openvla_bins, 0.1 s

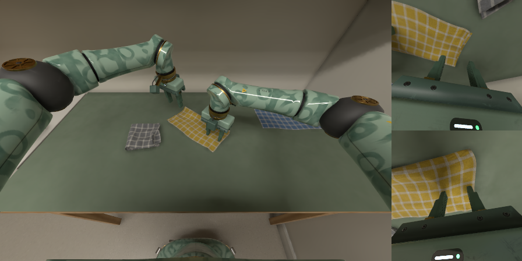R 77 20 550, -1 64 76, 81 45 -37, 45. L -90 -125 576, 10 56 82, -81 -44 39, 50. Base. Head 0 50. Camera 1254, 0 -64 -77

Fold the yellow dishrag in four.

128 128 129 128 128 128 105 128 128 128 128 128 128 115 128 128 128 128 128
